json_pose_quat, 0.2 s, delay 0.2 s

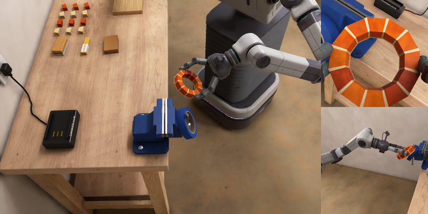R 460 -164 330, 23 97 -7, 96 -24 -12, 126, tips 0 -75 146, 12 74 147, -12 74 147. L 691 216 136, 83 -40 -37, -31 -91 29, 100, tips 0 60 146, 12 -57 147, -12 -58 147. Camera 1191 672 978, -34 -45 -82, -71 70 -8
{"right": {"position": [0.460, -0.164, 0.330], "rotation": [0.455, -0.600, -0.418, -0.508], "gripper": 0.126, "thumb": [0.000, -0.075, 0.146], "index": [0.012, 0.074, 0.147], "middle": [-0.012, 0.074, 0.147]}, "left": {"position": [0.691, 0.216, 0.136], "rotation": [0.210, 0.827, -0.056, 0.518], "gripper": 0.100, "thumb": [0.000, 0.060, 0.146], "index": [0.012, -0.057, 0.147], "middle": [-0.012, -0.058, 0.147]}}

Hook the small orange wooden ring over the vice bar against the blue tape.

{"right": {"rotation": [0.454, -0.600, -0.419, -0.508]}, "left": {"position": [0.721, 0.297, 0.148], "rotation": [0.291, 0.740, -0.041, 0.605], "gripper": 0.085, "thumb": [0.000, 0.032, 0.145], "index": [0.012, -0.036, 0.147], "middle": [-0.012, -0.037, 0.147]}}
